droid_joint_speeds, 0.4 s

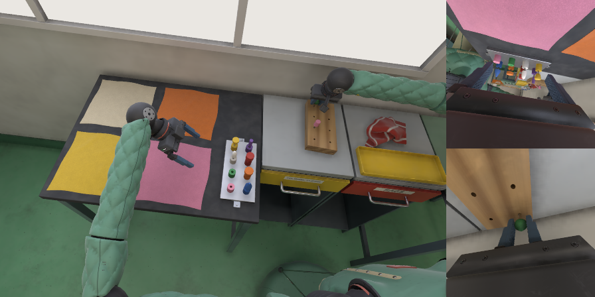R joints 103 31 -94 101 -99 90 -92, 821 -46 914, 33 -11 -94, 31 95 0, 24. L joints 95 81 -83 99 138 -98 -82, 631 516 963, -22 -67 -70, 95 -31 0, 110. Torso joints 451. Base. Camera 196 549 1709, 49 -16 -86, -19 -98 7

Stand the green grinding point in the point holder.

[0.01, 0.00, 0.01, -0.01, 0.01, 0.01, -0.01, 0.83, 0.00, 0.00, 0.00, 0.00, 0.00, 0.00, 0.00, 0.00, 0.000, 0.000, 0.000, 0.000]
